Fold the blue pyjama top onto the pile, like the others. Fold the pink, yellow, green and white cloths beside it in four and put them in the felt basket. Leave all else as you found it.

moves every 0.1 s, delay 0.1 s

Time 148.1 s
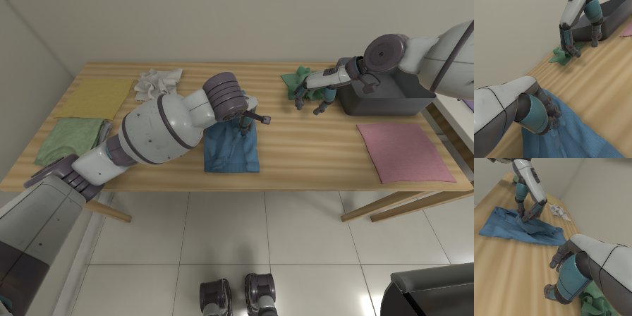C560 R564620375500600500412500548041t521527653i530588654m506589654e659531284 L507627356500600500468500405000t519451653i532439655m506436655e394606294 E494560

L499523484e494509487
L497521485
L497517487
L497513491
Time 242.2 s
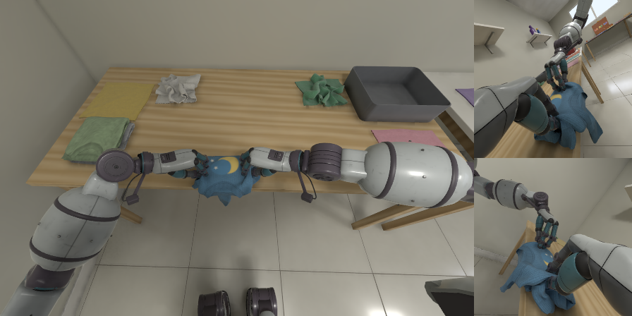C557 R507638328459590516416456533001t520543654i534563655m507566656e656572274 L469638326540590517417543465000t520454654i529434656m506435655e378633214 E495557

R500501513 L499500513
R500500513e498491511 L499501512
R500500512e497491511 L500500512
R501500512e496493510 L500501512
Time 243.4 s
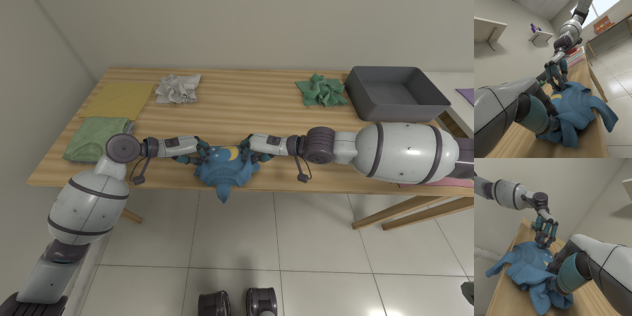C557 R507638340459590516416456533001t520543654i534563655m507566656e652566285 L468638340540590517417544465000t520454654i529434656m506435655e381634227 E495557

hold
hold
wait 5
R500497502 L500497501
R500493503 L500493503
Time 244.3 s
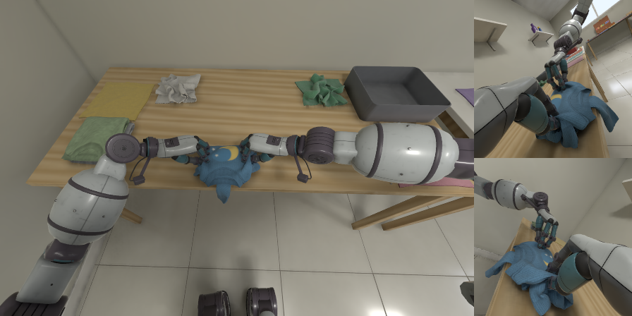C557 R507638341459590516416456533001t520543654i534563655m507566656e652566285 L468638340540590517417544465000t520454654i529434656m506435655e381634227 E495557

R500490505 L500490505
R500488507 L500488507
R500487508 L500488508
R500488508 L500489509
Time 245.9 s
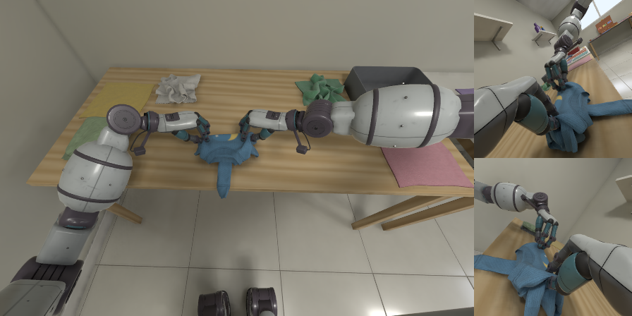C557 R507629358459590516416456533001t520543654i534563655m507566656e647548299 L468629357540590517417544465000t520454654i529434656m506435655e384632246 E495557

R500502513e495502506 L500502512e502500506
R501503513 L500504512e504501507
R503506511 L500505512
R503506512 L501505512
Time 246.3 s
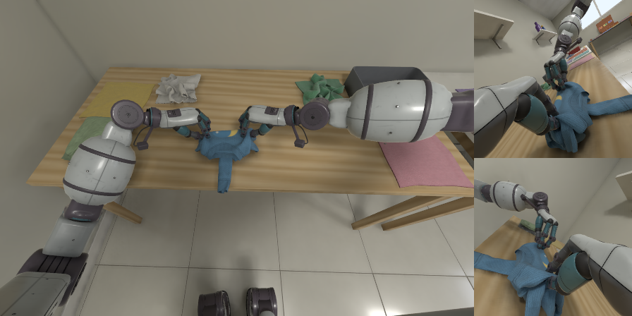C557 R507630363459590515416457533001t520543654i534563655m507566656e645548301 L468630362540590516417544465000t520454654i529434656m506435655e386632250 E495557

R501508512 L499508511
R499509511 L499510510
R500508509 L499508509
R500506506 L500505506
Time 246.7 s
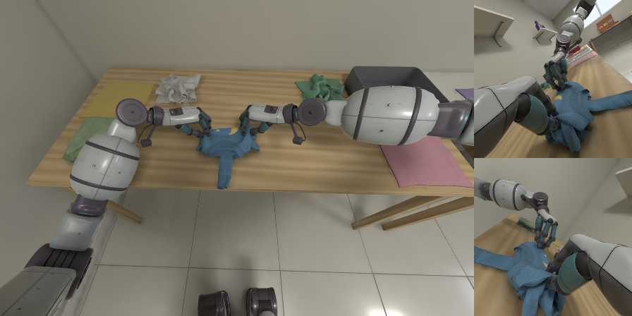C557 R507633368459590516416456532001t520543654i534563655m507566656e644557300 L468633367540590516417544465000t520454654i529434656m506435655e388632253 E495557

R501503503 L500502503
hold
L500500500
hold
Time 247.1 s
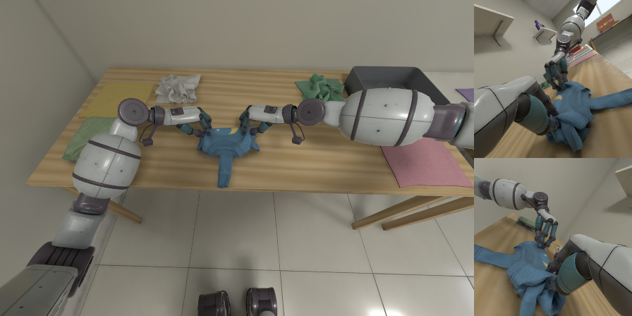C557 R507635369459590516416456532001t520543654i534563655m507566656e643559300 L468634369540590517417543465000t520454654i529434656m506435655e388632254 E495557

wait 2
R500501499 L499501499
R500502498 L499502497
R501503496 L499503496
R501503495 L499503495
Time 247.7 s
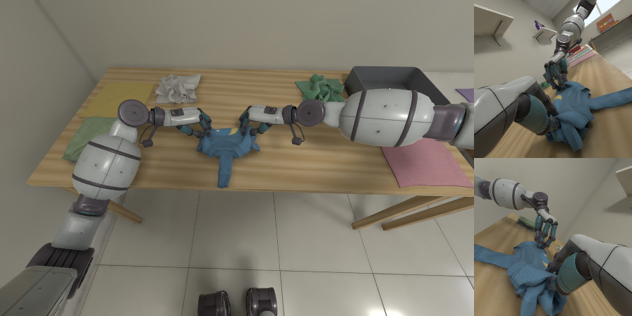C557 R507635369459590516416456532001t520543654i534563655m507566656e643559300 L468635368540590517417543465000t520454654i529434656m506435655e388632253 E495557

R501503495 L499503495
R501503497 L499503497
L499502499
hold
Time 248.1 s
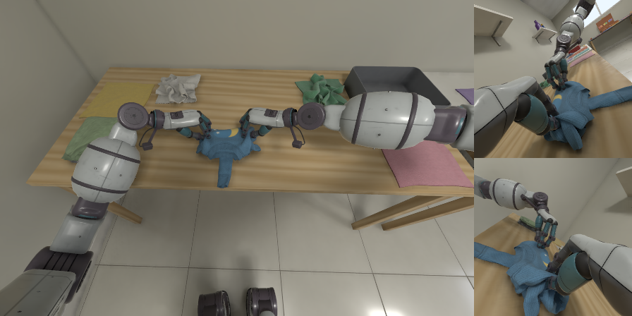C557 R507636367459590516416456532001t520543654i534563655m507566656e644559299 L468636366540590517417544465000t520454654i529434656m506435655e388633251 E495557

R501500500
hold
Rt505531488i494481491 Li500523490
Rt503520492i495491495m499497496 L499500499t504481493i500512495m500502497
R501500500t502497498i496511500m499516500 Lt502505498i502490500m500485499
R502500499t501480500i497522500m499524500 L498500499t502521499i502476499m500477500
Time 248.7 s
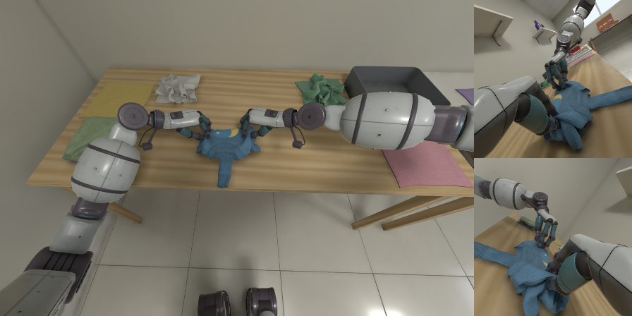C557 R508636367459590516416456533001t520543654i534563655m507566656e644560299 L468636366540590517417543465000t519454654i528433656m506434655e387633251 E495557

R503500499t502476501i499524500m500520500 L497499499t502525500i501476499m501480500
R503499499t501480501i498520499m500515499 L497499499t501521500i500481498m500484499
R503499499t500493500i499512500 L497499499t500508500i500491499m500492499
R503499499 L497500499i500497500
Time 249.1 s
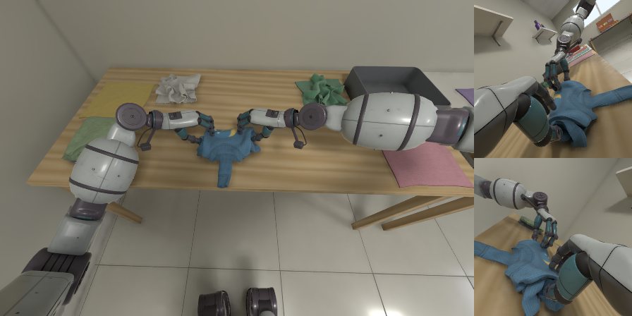C557 R509636367459590516416456532045t521523654i530588655m506589655e645560298 L466636366540590517417543465045t522476653i530409655m506411655e387633250 E495557

R502500499t500501500i500502500 L497500499
R502500498
R502500498 L498499500
R503500499 L497499499
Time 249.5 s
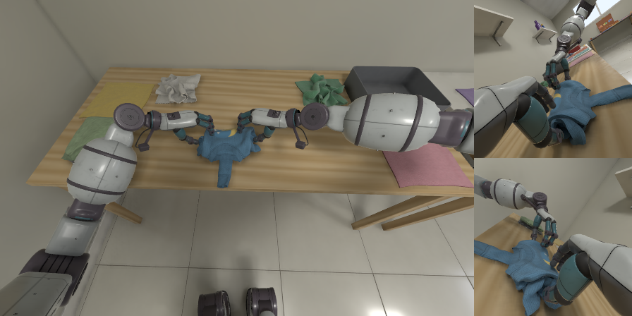C557 R510636366459590516416456532051t521522653i530593655m506593655e646560296 L465636365540590517417543465051t521478653i530406655m506407654e386633250 E495557

R503500499 L497499499
L498500499
R501499500
hold
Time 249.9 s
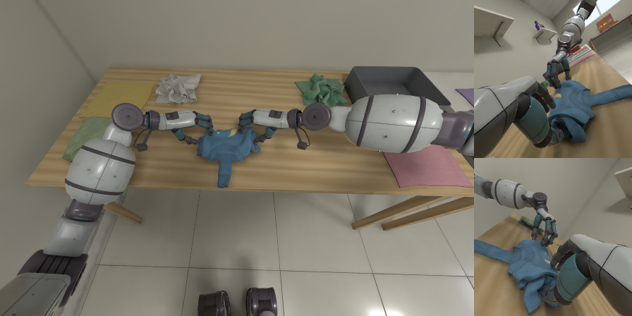C557 R511636366459590516416456532051t521522653i529593654m506593655e647561295 L464636365540590517417543465051t521478653i530406655m506407654e385632249 E495557

hold
hold
R505498499 L495497499
R509495498 L491494498
R513491497e509494489 L487491496
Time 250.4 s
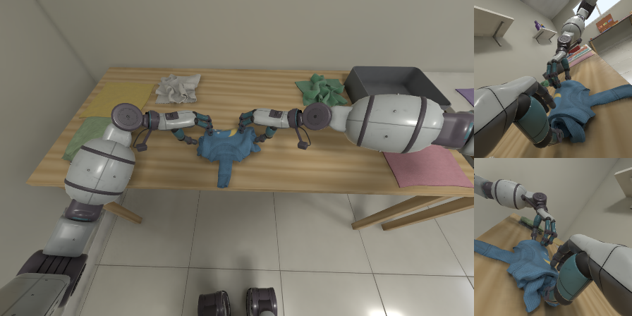C557 R512636366459590516416456532051t521522653i529593654m506593655e647561294 L464635365540590517417543465051t521478653i530406655m506407654e385632249 E495557

R515489495 L486490494
R514487494 L486488494
R511489491 L488489492
R509488489 L490488490
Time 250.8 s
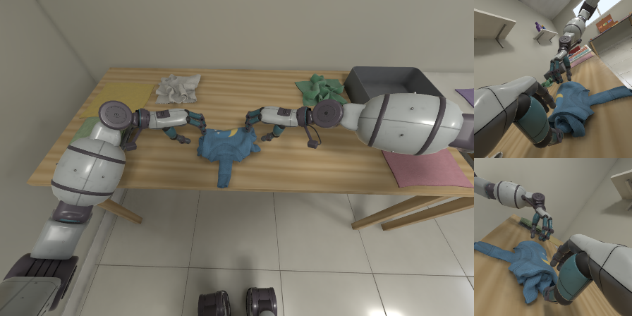C557 R518632364459590516416456532051t521522653i529593654m506593655e651559289 L458631363540590517417544465051t521478653i530406655m506407654e381630247 E495557

R508489487 L492489487
R506489484 L494488485
R505489483 L495489483
R504491485 L496492484
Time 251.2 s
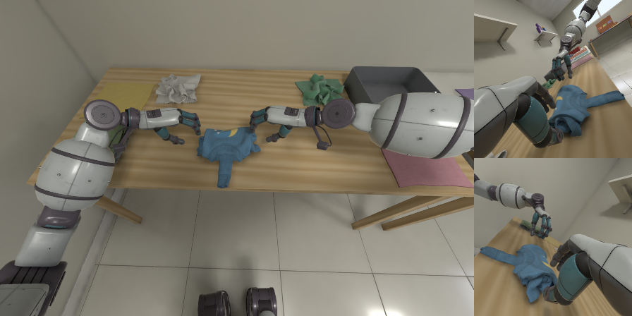C557 R521627358459590516416456532051t521522653i529593654m506593655e656555284 L454626357540590517417544465051t521478653i530406655m506407654e377628243 E495557

R502494488 L499494488
R501498494 L500497494
hold
hold
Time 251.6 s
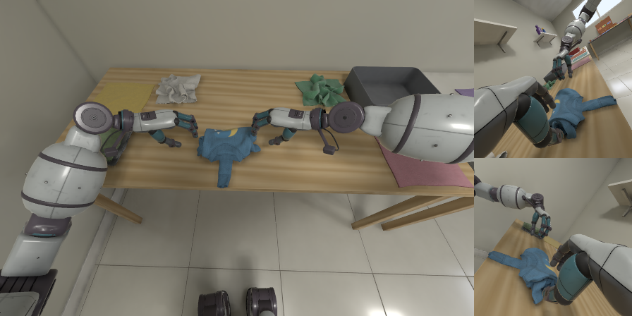C557 R522624354459590516416456532051t521522653i529593654m506593655e658553281 L453623352540590517417544465051t521478653i530406655m506407654e374627240 E495557

hold
R500500497500503500500t500502500i500499500m500498500 L500500497501498499500t500497500i500502500m500501500
R500500494501505501500t500503500m500499500 L500500494501495499500t500498500i500501500m500499500
R500499493502505501500t500510498i500494499m500497499 L501500493501494499500t500492499i500504499m500502500
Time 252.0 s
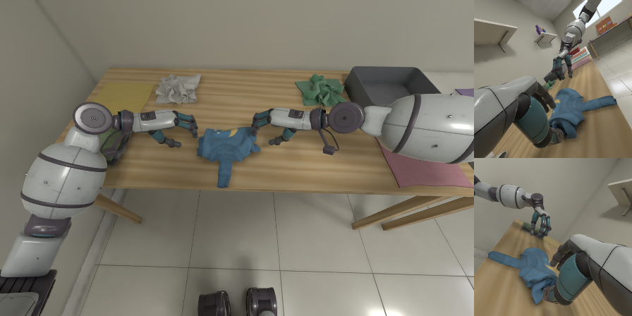C557 R522624353459590516417456534050t522523653i529593654m506593655e658551280 L453624352540590518418544464050t521477653i530407655m506407654e374628238 E495557

R499500494501505501500t500502500i500498500m500498500 L501500494502495499500t500499500i500501500m500501500
R499500495501504502500t500505500i500497500m500498500 L501501495502495499500t500499500i500501500m500500501
R499502495501504502500t501510498i500494499m500496499 L501501495501495499500t500493499i500506500m500502500
R500501496501505501500t500498500i501500500m500500501e504522485 L501500495501495499500t500501500i500501500m500501500
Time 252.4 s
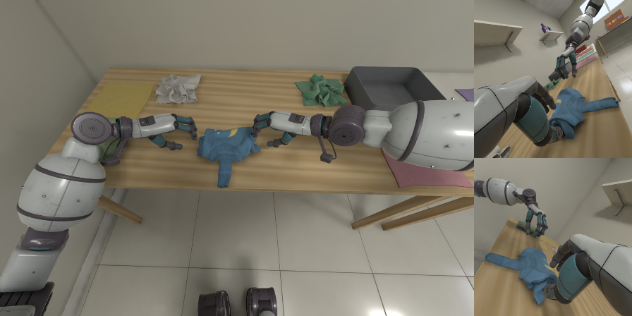C557 R522624351459589521420454539042t521528653i529590654m506590654e659552278 L454624349540589523421546459045t522473653i530409654m506408654e375629232 E495557

R500501495501506501500m500501500e503522485 L502501495501495499500t500498500i500502500m500502500
R499500495502506501500i500504501e502523484 L502501495502494498500t500505501i500497500
R499501496502506501500e501523484 L502501495502493498500
R498502495502507502500e500523485 L502501495502493498500
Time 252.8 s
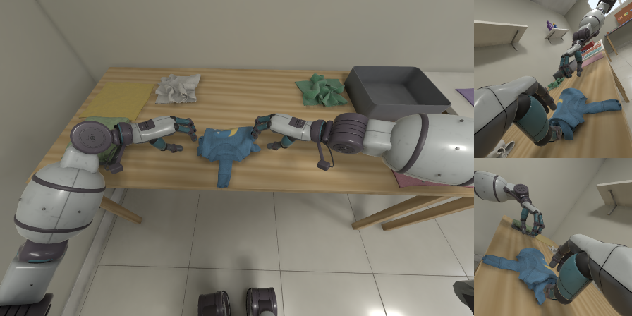C557 R522624349460588526424452545042t521527653i530590654m506590654e661560271 L454623347540588527426548454041t521472653i530411654m506409654e376631226 E495557

R497503495502509502500e499525485 L503502495502492499500t500501500
R497503495502510502500e498526485 L504503494502491498500
R496502495503510502500e496529484 L505503494503490498500
R495504494503511503500e494533483 L505504494503489498500
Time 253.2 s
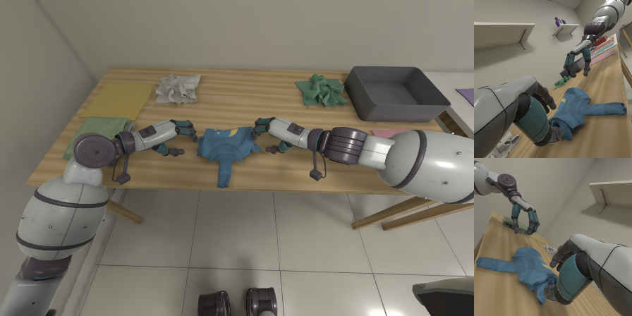C557 R521625347461586533432449552044t521526653i530590655m506591654e660570265 L455624346539586534433552446044t521474653i530410654m506409655e380634218 E495557

R493505494503512503500 L506504495503488498500
R492505495504512502500 L507505496503488497500e533518475
R492505497504512502500e484544482 L507506497503488497500
R492506497503513503500e481545482 L507506498503487498500
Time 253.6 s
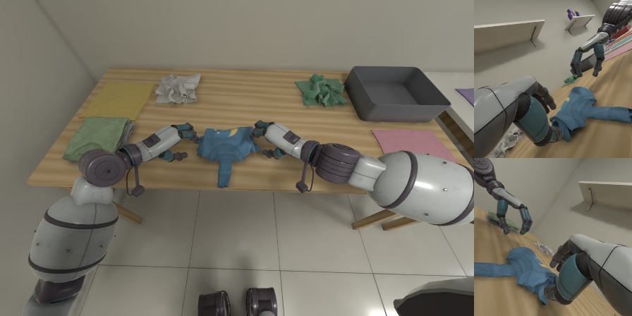C557 R518626346464583543443444561044t521526653i530590655m506591654e657584259 L458626344535583544445556438044t521474653i530410654m506409655e390641208 E495557

R491508496503513502500 L507506498503487498500
R490508497504512502500 L508507498503488498500
R490508497503512502500 L508508499503488498500
R489509497503512502500 L509508499503488498500
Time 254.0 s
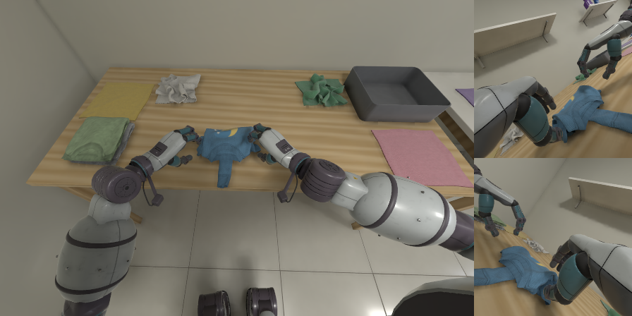C557 R515628345469579552458439567044t521526653i530590655m506591654e649602252 L460628344530579553459561432044t521474653i530410654m506409655e408648198 E495557

R489513499503510501500 L510512501502490498500e539507482
R488518500502507501500 L510518503501493499500e519502487
R488521502 L508521505501496500500e507500492
R490521503500501500500 L507520505
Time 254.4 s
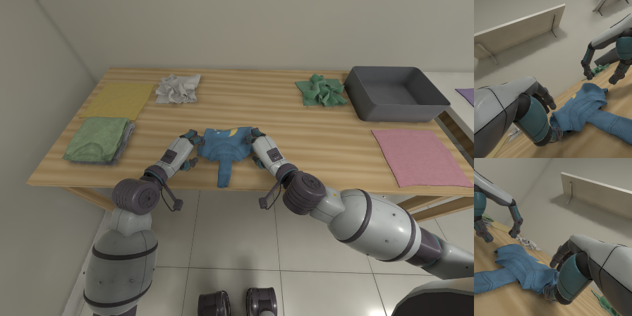C557 R511633345474577559470436570044t521526653i530590655m506591654e638618246 L463633344524577559471564429044t521474653i530410654m506409655e423651191 E495557

R494514503 L505514503
hold
hold
hold
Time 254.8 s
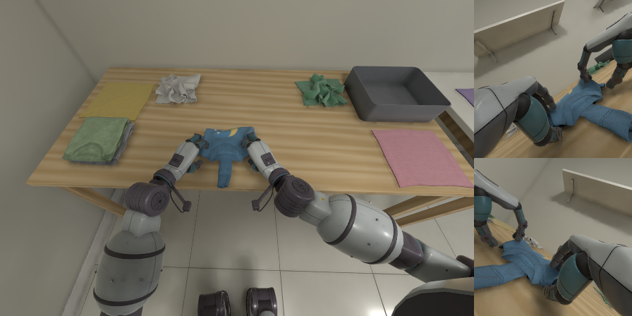C557 R509639346475577559470436571044t521526653i530590655m506591654e634622244 L466639346523577560472564429044t521474653i530410654m506409655e425651190 E495557

R499502501 L501502501
R499504502 L502504503
R499506503 L502506504
R499507504 L503507504
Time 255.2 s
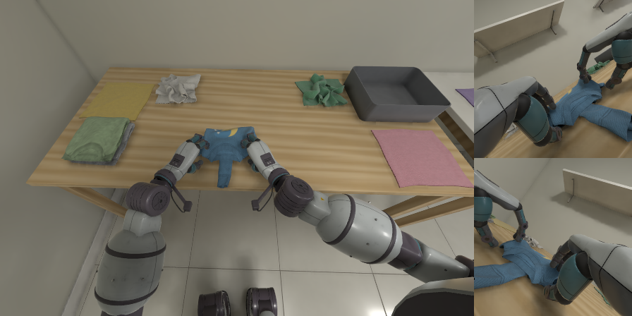C557 R509640346475577559470436571044t521526653i530590655m506591654e634622244 L466640346523577560472564429044t521474653i530410654m506409655e425651190 E495557

R498506504 L503506504
R498504503 L502504503
hold
R500502501
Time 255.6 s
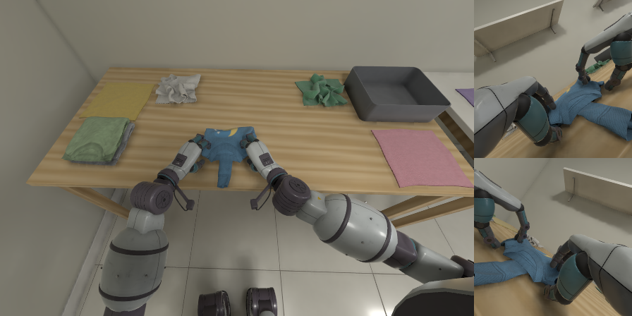C557 R508642348475577559470436571043t521527653i530590655m506591654e632624244 L467642348523577560472564429043t522473653i530410654m506409655e426651191 E495557

hold
Rt500498501 Lt500502501
Rt500501501i500498500m500499500 L501502501t500500501m500502500
R499502502t500504500i500495500m500496500e500500503 L501503503t500497500i500504500m500505500
R499503504t500505500e499500504 L501503504t500496500m500505500
R499502505t500504500i500495500m500496500 L502503505t500496500i500504500m500505500
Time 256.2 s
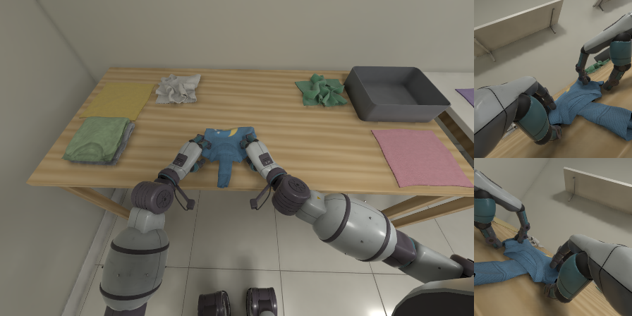C557 R508642348475577559470436571037t522530653i530587655m506588654e633623245 L467642348523577560472564428037t522470653i530412654m506413655e426651192 E495557

R499501504t500503500i500495500m500496500 L502502504t500497500i500504500m500505500
R499501503t500503500i500495500m500496500 L501501503t500497500i500504500m500505500
R499501502t500503500i500495500m500496500 L501501502t500497500i500504500m500505500
R499501502t500503500i500495500m500496500 L501501502i500504500m500505500
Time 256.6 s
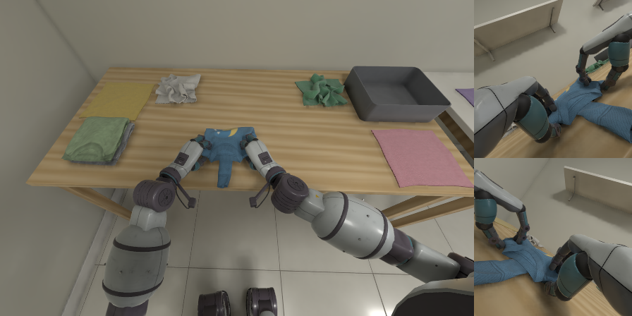C557 R507643350475577559470436571028t522534653i530581655m506583654e632624246 L468643350523577560472564429027t522466653i530417654m506419655e426652193 E495557

R499501502t500503500i500495500m500496500 L500501502t500497500i500504500m500505500
Rt499504500i500495500m500496500 L500501501t500497500i500504500m500505500
Ri500495500m500496500 Lt500497500i500504500m500505500
Rt500504500i500495500m500496500 L500501500t499496500i500504500m500505500
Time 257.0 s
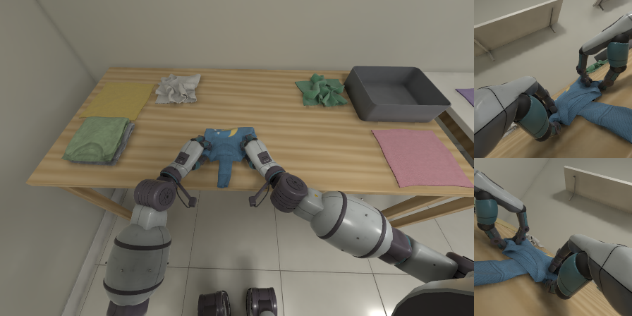C557 R507643350475577559470436571018t521538653i530575655m506579654e631624246 L468643350523577560472564429019t522462653i530421654m506425655e426652193 E495557

R500501500t500504500i500494500m500496500 Lt499496500i500504500m500505500
Rt500504500i500494500m500496500 Lt500496500i500504500m500506500
Rt500504500i500494500m500496500 L500501500t500496500i500504500m500506500
R500500499t500505500i500494500m500496500 L500501499t500496500i500505500m500506499
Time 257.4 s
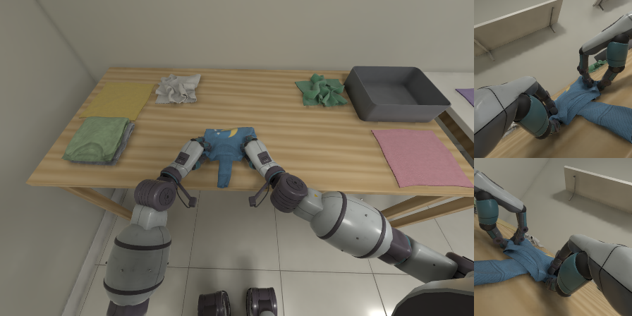C557 R507643350475577559470436571009t522542653i530569655m506574654e631624246 L468643350523577560472564429010t521458653i530426655m506431655e426652193 E495557

Rt500505500i500493499m500495500 L500501498t500495500i500505500m500506499
R501501498t500505500i500493499m500495500 L499500498t500495500i500505500m500506499
R501501497t500506500m500495500 L498500498t500495500i500506500m500505500
R501500498t500502499i500497499m500495500 L499500498t500494500i500506500
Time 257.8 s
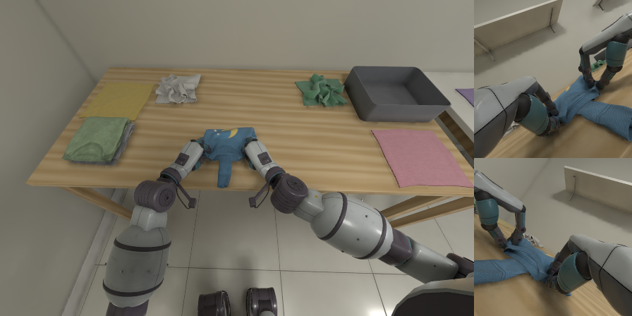C557 R507644350475577559470436571003t522544654i530565656m506569655e631624245 L468643349523577560472564429000t522454654i530430655m506437655e426652193 E495557

Rm500494500 Lt499494499i500507499
Rm500494499 Lt499492499i500508498
Rt500505499i500496499m500498499 Lt500491497m500504498
Rt501515496i499490497m500497498 Lt501480493i499514495m501507496
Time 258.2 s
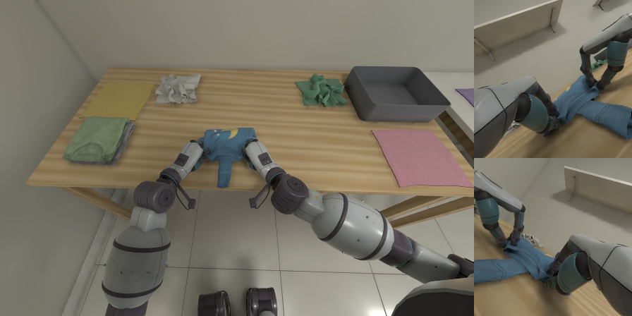C557 R507644349475577559470436571002t522543654i530565655m506565655e632624245 L468643349523577560472564429000t521453655i530433656m505438656e426651192 E495557

Rt502525492i499484494m501494496 Lt503470488i499521491m501510494
Rt503533487i499478490m501490494 Lt503467486i498522490m501510494
Rm501490495
R500496501 L500496501t502470487i491518492
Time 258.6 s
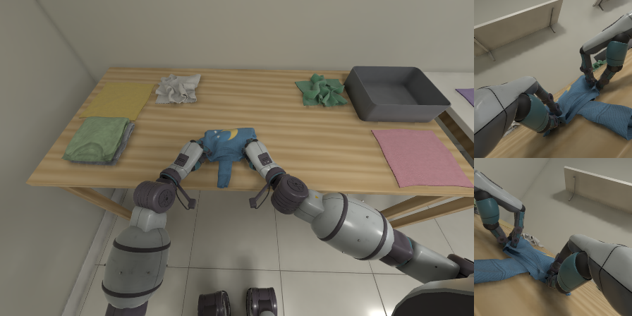C557 R507644349475577559470436571000t521546654i528565655m506564654e632624245 L468643349523577560472564429000t523450654i539437655m505440654e426651192 E495557

R500491502 L500490503i490516493
R500483504 L499483504i492518492e495501511
R500478506 L499478505i498522491e487499515
R499475507 L499476506i495520491e488500517
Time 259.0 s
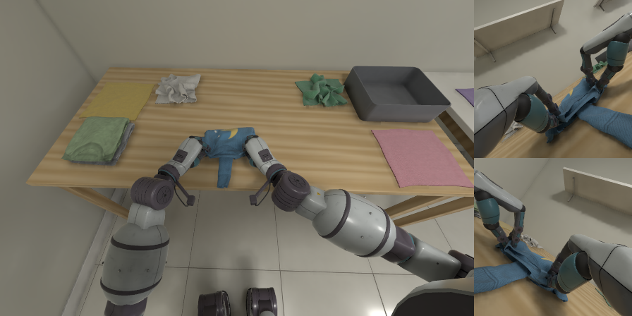C557 R507638350475577559470436571000t521546654i527565655m506564654e632623247 L468638350523577560472564429000t521449653i535435655m504439654e425652195 E495557

R499475507 L500475507
R500476506 L500475507i501522490
R500474506e502492517 L500474507i496520491m503510495
R500474507e502491518 L499475507
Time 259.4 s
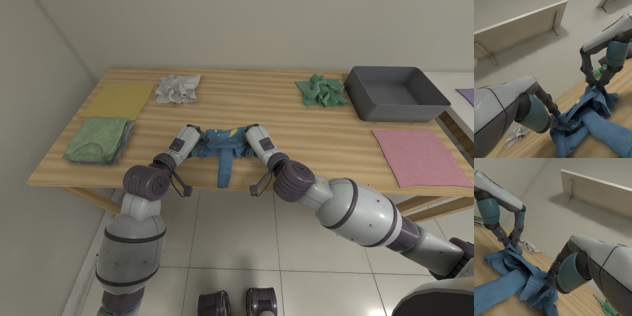C557 R507628353475577559470436571000t521546654i527565655m506564654e633620253 L468628353523577560472564429000t518448653i530434655m504439654e423652202 E495557

R500475508e501492517 L499476507
R500475508e500492517 L500476508
R500475508e500492517 L500475508
R500475507e500492517 L500474508
